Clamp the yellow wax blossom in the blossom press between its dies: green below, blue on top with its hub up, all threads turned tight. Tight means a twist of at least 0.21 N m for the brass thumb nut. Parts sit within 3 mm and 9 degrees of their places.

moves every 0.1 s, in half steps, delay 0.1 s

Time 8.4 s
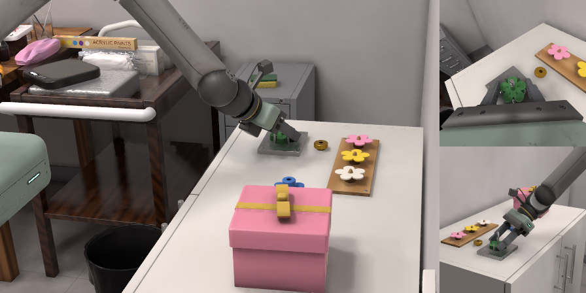C524 R530645580561564547561500421055e434540559

hold
R500500500500500500514
hold
hold
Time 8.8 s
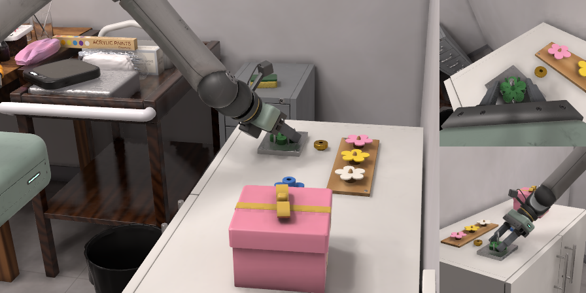C524 R530645580561564547561500421068e434540559

hold
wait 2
R500482500500500500504
R501460498500502500500
R510432488500514500500
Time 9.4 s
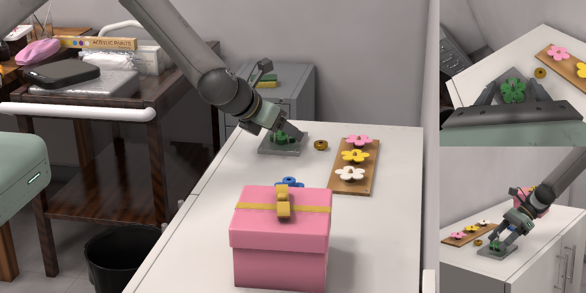C524 R530642580561564547561500421073e434539559

R525418477501526498500
R540428458501532498500
R555450444500534500500
R563472438500536500500
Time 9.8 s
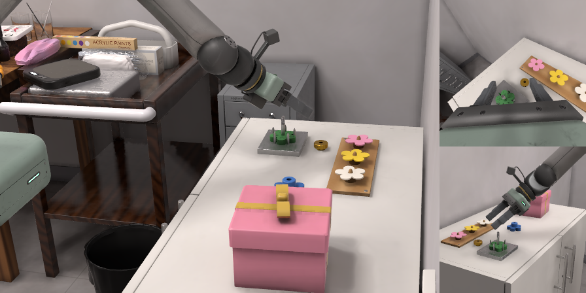C524 R537627573570563534544500410073e430529554

R563490438501536498500
R565502435501536498500
R565510432500536497500
R563526435500536497500
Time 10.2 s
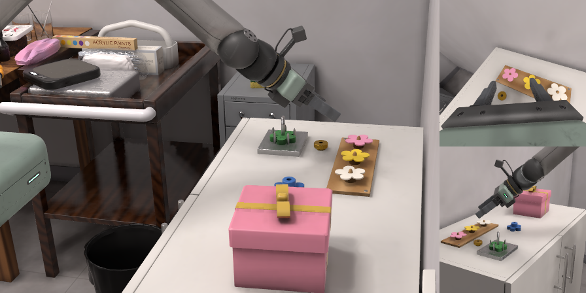C524 R552625558577563514518500402073e435531551

R555542444500534497500
R535548461500524497500
R514540483500514500500
R504522495500506500500
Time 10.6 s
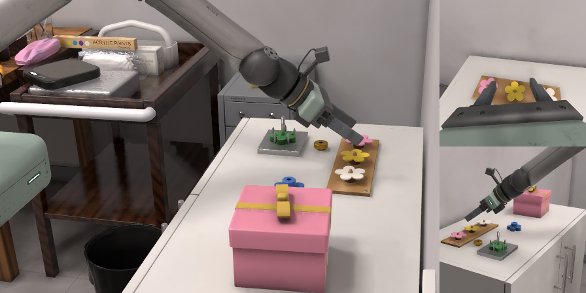C524 R561634548579562497496500400073e442543554

R500508497
hold
hold
R508518499500500500491
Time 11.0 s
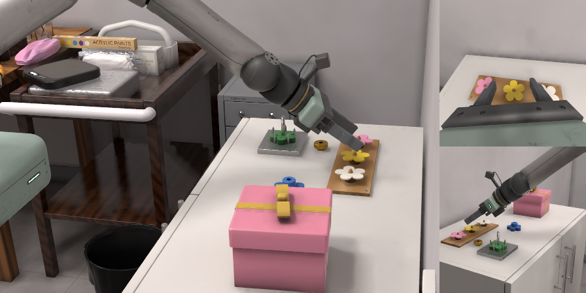C524 R562635548579562496494500400073e442547555

R514534499
R511536499
R503526500
R500514500
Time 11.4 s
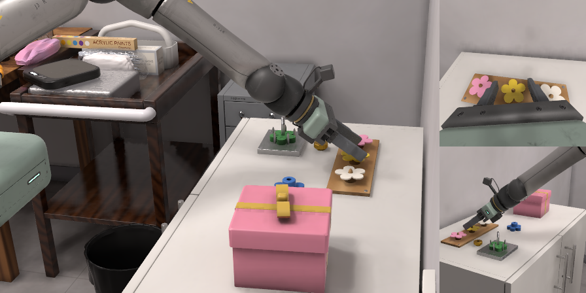C524 R564642547578562496494500400064e444552555

hold
R500500500
hold
R500500500500500500497
R500500500500500500496
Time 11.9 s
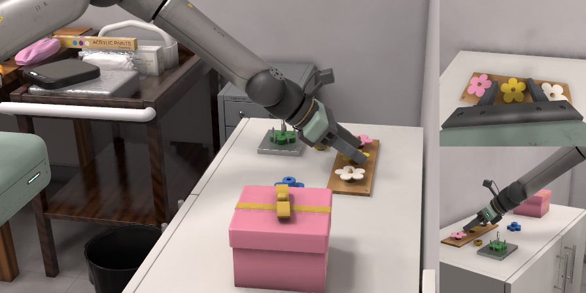C524 R564643547579562496494500400064e444554556

hold
R500500500500500500497
hold
R500500500500500500497
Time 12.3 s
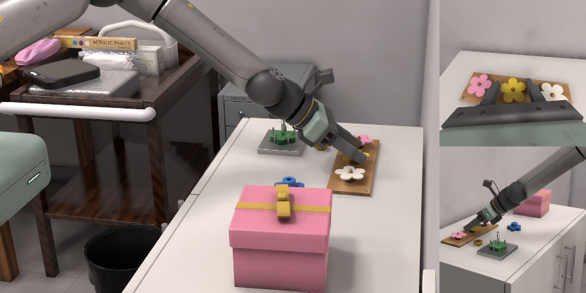C524 R564643547579562496494500400057e444554556

hold
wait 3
R500486500
R499468502
R492448506500492500500
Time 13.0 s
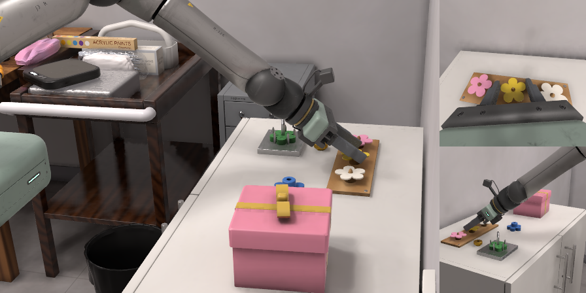C524 R564643547579562496494500400055e444553556

R486436517500484500500
R469444531500476500500
R453462547500468500500
R446478554500466500500
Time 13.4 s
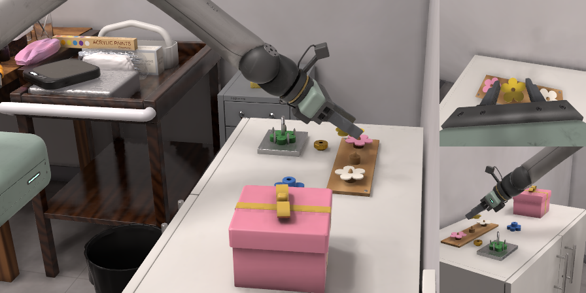C524 R560630551579562505506500400055e441540553

R446488554500466500500
R448496553500466500500
R448498553500466500500e485474493
R445502553500466500500e488476493
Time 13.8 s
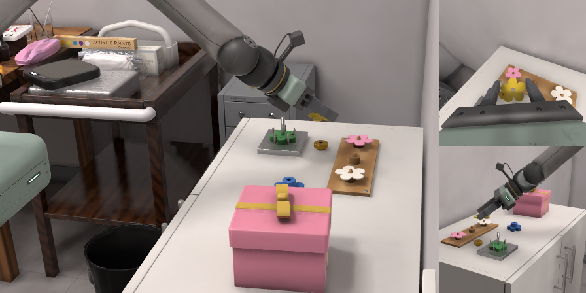C524 R548626563575561525532500405055e434533554

R442502553500466500500e486482498
R441506558500468503500e483488504
R446510551500474503500e484494507
R466516531500484500500e492504509
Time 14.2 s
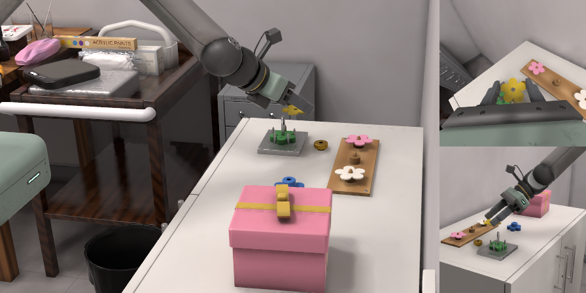C524 R535627576566562543555500416055e431529554

R486518514
R496514502500498500500
hold
hold
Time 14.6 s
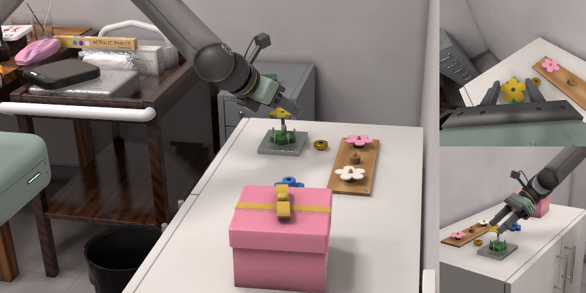C524 R530630580562562548561500421055e430530555

hold
R502502501
R502506501
R500508500
R499510502
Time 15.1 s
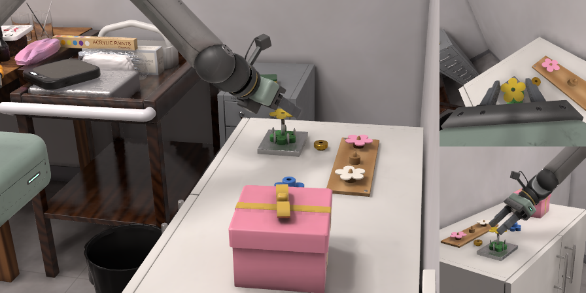C524 R530631580562562548561500421055e430531556

R500514500
R500516500
R500516500
R500514500
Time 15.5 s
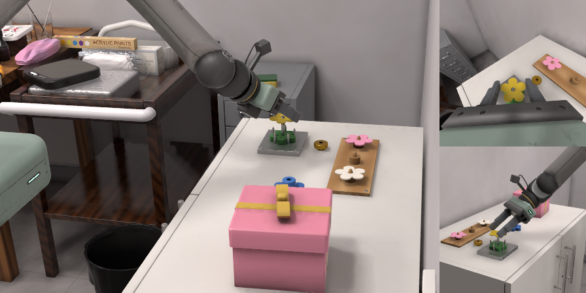C524 R530633580562562548561500421055e431533557

R500514500
R500510500
hold
R500500500
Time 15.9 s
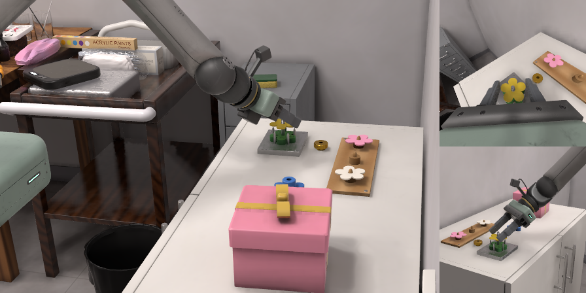C524 R530637580562562548561500421055e431535558

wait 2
R500504500
R500506500
R500510500
R500514500
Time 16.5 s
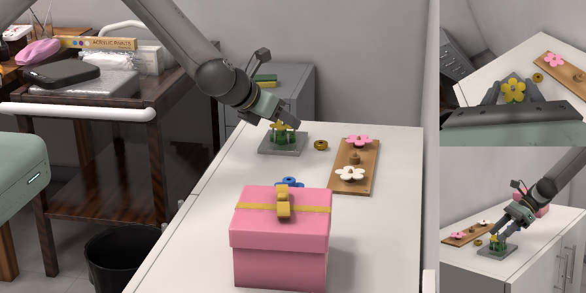C524 R530637580562562548561500421055e432536558

R500518500
R500518500
R500514500
R500510500
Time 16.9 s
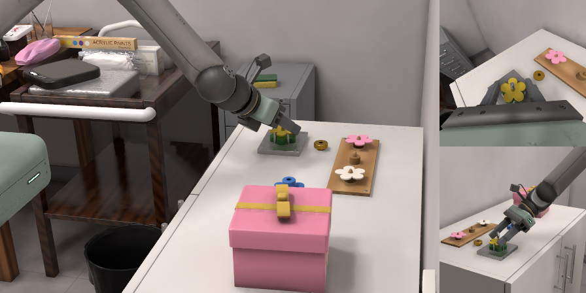C524 R530641580562562548561500421055e432539559

R500506500
hold
hold
R500500500500500500514
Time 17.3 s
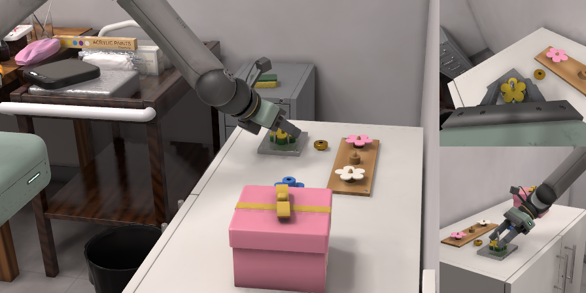C524 R530642580562562548561500421055e433540560

hold
hold
hold
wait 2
R500482500500500500503
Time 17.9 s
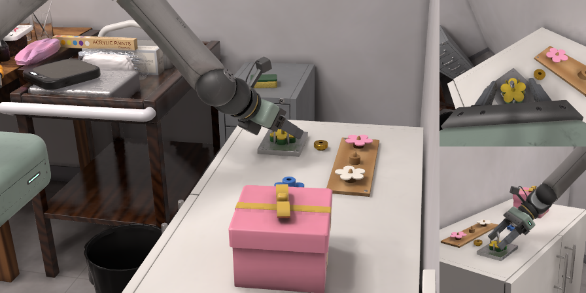C524 R530642580562562548561500421069e433540560

R500460494500502500500
R498440472500508500500
R498432446499514502500
R496448418499520502500
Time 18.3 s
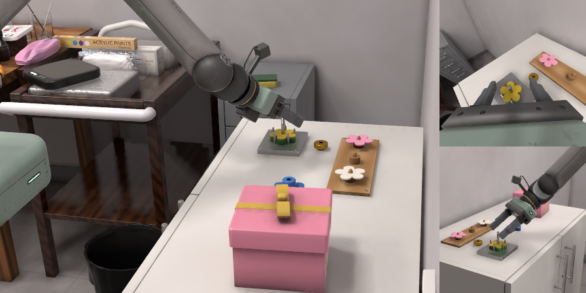C524 R530632576564562545558500418072e430533557

R494470398500524503500
R495488391499526502500
R494498386499528502500
R493504387499528502500
